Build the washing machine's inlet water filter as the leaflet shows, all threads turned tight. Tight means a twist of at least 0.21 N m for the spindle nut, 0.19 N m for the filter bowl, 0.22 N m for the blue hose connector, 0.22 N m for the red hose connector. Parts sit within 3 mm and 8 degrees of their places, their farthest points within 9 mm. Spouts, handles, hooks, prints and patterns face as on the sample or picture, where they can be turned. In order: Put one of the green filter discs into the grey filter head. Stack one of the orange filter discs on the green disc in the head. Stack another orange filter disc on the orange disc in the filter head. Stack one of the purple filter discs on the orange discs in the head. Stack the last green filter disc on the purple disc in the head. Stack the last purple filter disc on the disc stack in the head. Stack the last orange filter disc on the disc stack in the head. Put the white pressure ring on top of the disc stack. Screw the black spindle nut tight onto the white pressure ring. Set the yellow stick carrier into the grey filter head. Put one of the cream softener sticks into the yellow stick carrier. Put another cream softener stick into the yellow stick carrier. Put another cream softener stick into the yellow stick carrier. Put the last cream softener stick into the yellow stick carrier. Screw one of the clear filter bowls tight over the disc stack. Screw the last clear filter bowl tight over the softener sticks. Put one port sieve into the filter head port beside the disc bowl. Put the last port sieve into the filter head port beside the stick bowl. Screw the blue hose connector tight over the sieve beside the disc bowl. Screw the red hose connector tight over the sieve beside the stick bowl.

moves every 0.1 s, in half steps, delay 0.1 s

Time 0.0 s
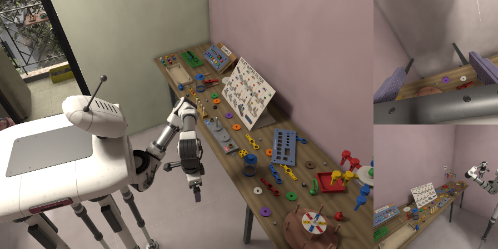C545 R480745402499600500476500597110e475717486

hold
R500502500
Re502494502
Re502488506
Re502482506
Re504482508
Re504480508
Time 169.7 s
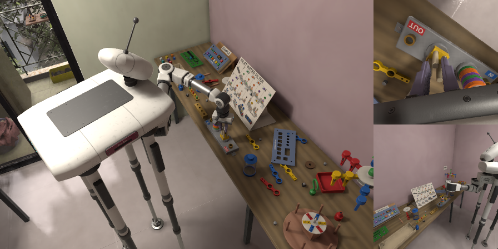C545 R521807536500600500407500537020e447733585

R474452577500456500500
R467480603500442500511
R463496615500436500500
R463498617500436500512
R463496617500436500500
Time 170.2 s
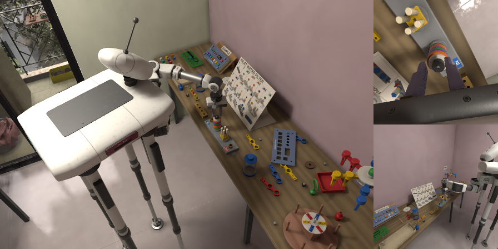C545 R513798560501600500401501490035e429727584

R463494615500436500504
R463496615500436500500
R463496615500436500505
R463496615502436500500
R463494615502434500504
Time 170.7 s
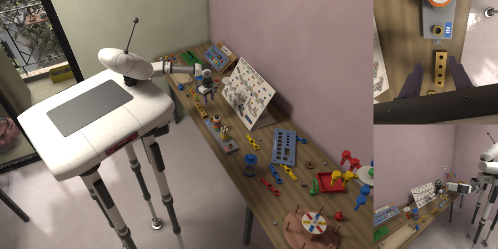C545 R503797592500600500425500434044e415727581

R463494615502436500500
R463496615500436500504
R465496611500438500500
R467498603502442500500
R476508575502458500500
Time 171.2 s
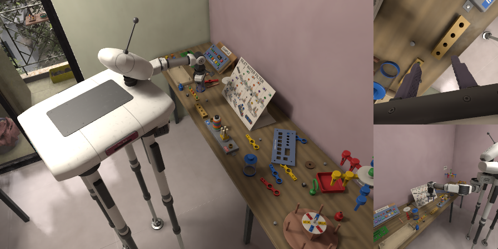C545 R494796623500600499475499403052e414727581

R487518542502476500500
R496516518502490500500
hold
hold
hold
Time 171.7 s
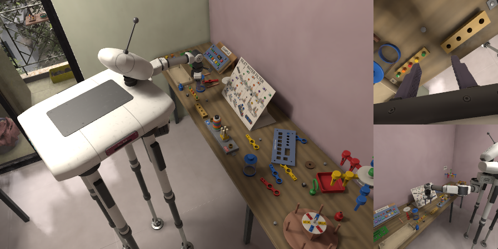C545 R491798631500600500492500400052e416730582

hold
R500500500 B509504500
B523510500
B535515499
B538516499
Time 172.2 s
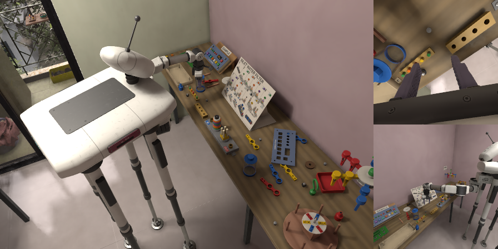C545 R494797637500600501492501400052e418729586

B531513500
B517507500
hold
hold
hold
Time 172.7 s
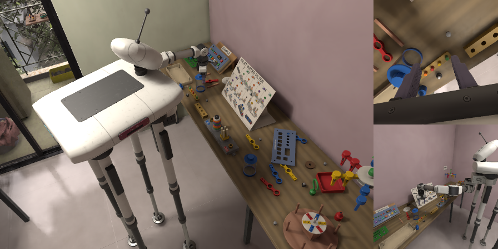C545 R500798648500600500492500400052e424730599

hold
hold
hold
R496480510500494500500
R493464526500486500500
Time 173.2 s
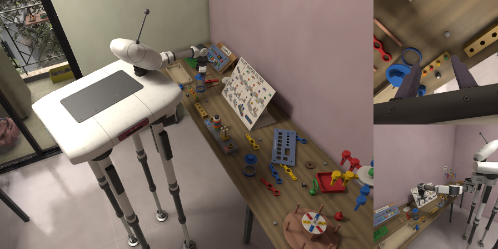C545 R500798647500600500492500400052e424730598

R484470562500466500500
R476486595500448500500
R473504601500444500500
R476518587500452500500
R485532550500472500500
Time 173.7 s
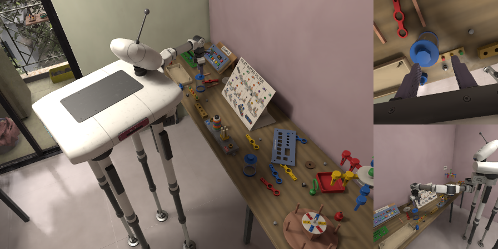C545 R494794668500600500530500405052e433730600

R494542518
R498528504502498500500
R500510500
hold
hold
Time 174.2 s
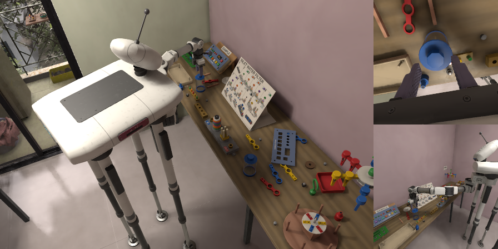C545 R493800672500600500538500407052e437735602

R498514500
R498528500
R498534500
R500532500
R500520500
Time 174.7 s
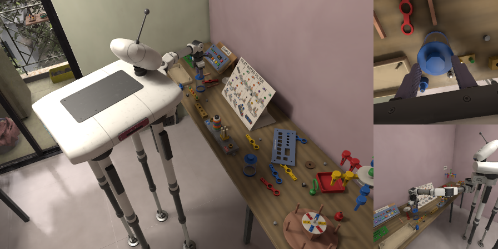C545 R493805672500600500538500408052e436738602

hold
hold
R500498500500502500470
R500500500
hold
hold
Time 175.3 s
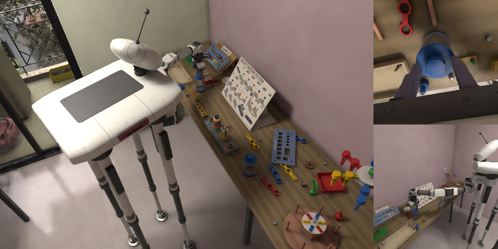C545 R493807672500600500537500407052e436739602

hold
hold
hold
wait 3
R500474500
R500444498
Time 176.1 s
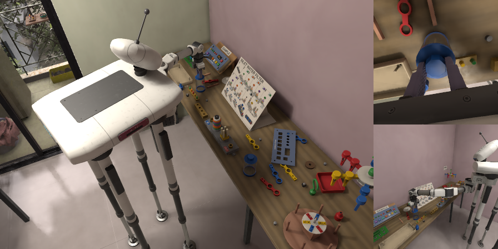C545 R493807672500600500537500407033e436739602

R502412490
R505396476
R512412440
R520442403
R523464383
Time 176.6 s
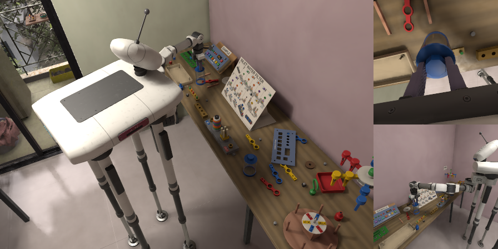C545 R494786665500600500537500407033e432727599

R525474375e447470477
R525480373498498498500e452490483
R525480375e462502489
R525478375e472506493
R525476375
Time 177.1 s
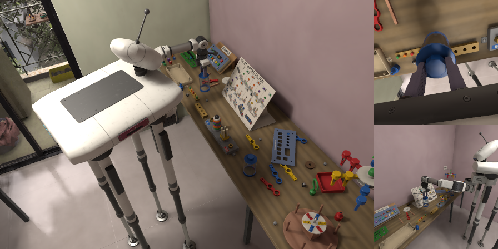C545 R500778632500600501538501407033e418720594

R527478375e492492494
R527478373e502504502
R527478373e510500504
R527476375
R527476373e530496509
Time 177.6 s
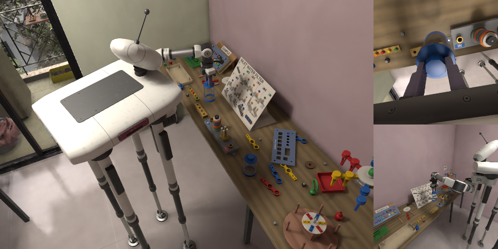C545 R507772599500600501538501407033e417718593

R527476373e540504515
R527478377
R523484385e554488509
R514510424e542524519
R507534470e521538519
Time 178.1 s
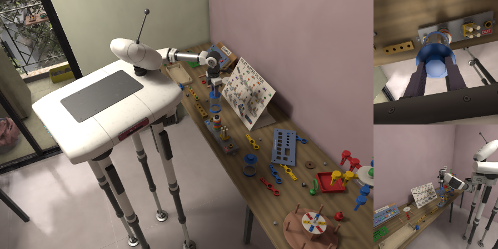C545 R513766566500600501538501407033e428715594

R504530496e504524512
Re500506504
R500500498
hold
R500502500
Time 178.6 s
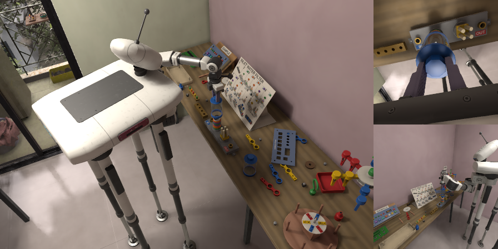C545 R514771562500600501538501407033e431720597

R500516502498500498500
R500534504
R500550502
R500562502
R500568500
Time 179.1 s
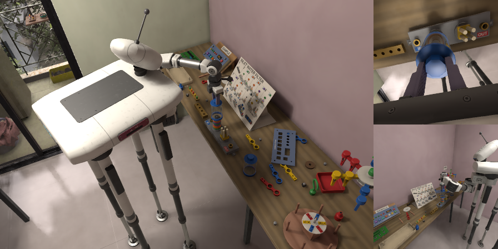C545 R514777563500600500538500407033e430723598

R500568500
R500558500
R500544500
R500524500
hold
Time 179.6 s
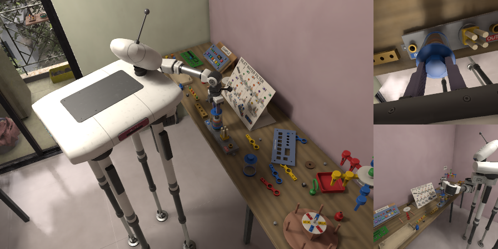C545 R514794563500600500538499407033e431730600

hold
hold
R496504500
R496510500502500502500
R498512500
R500510498
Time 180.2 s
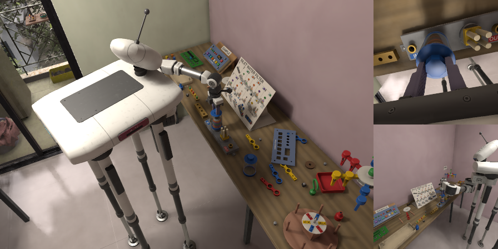C545 R513796563500600500538500407033e431731600

hold
R498502500
hold
hold
R500502500
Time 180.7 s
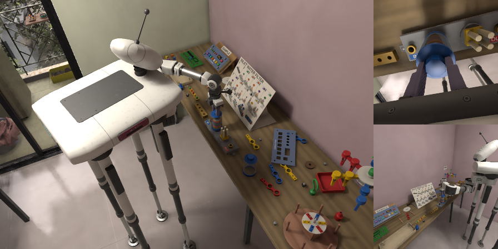C545 R513797562500600501538500407033e431731600

R500506500500508502500
R500506500500548502500
R496504500500588502500
R496504500500608502500
R496504500502612502500e500528504
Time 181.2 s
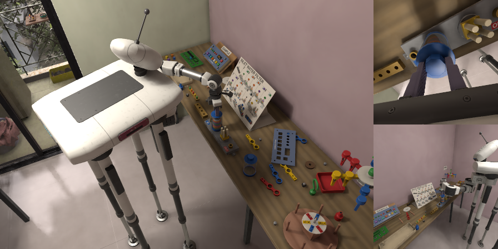C545 R514798562500600500505500400033e432733601

R496502500502614504500
R496502500502614504500
R496502498502614502500
R496502498502612502500
R494502498502612502500
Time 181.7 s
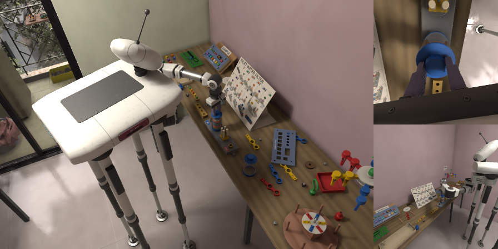C545 R514798563500600500416500446033e432739602

R494502498502614502500
R494502496500614502500e500522502
R494500496500614504500
R492500496502614504500
R492500496502614504500
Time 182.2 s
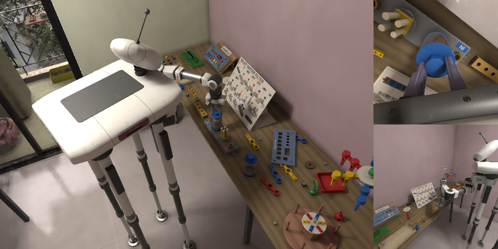C545 R514798563501600500411501546033e432744602

R492500498502614504500
R490500498502614506500e504518502
R490500498502612506500
R490500498502606504500
R490500500502568504500
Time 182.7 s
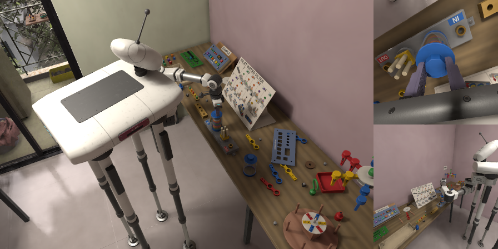C545 R514798563501600500496500600033e433749602

hold
hold
hold
R490500500502502504511
hold
hold
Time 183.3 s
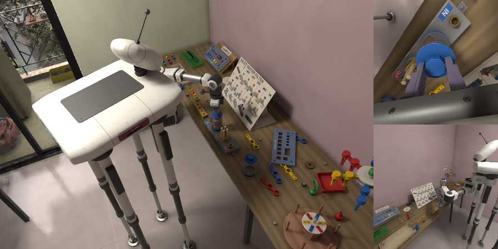C545 R514798562501600499526500597032e433749602

hold
hold
hold
R502500500502474500500
R502500500500430500500
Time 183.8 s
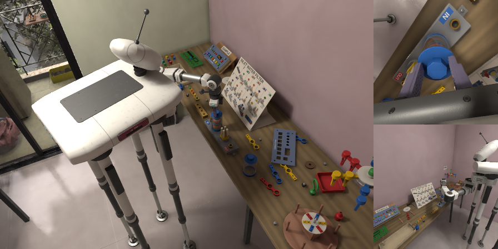C545 R513798563500600500526500597043e432749602

R500500500500398500500
R500500500500388498500
R500500500500388498500
R500500500498388498500
R500500500498388500500
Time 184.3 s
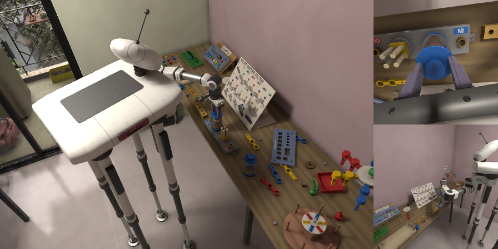C545 R513798562500600501443499582043e432745602

R500500500500388500500
R500500500500388498500e500490498
R500500500500388498500
R500498500498388498500
R500498500498386498500
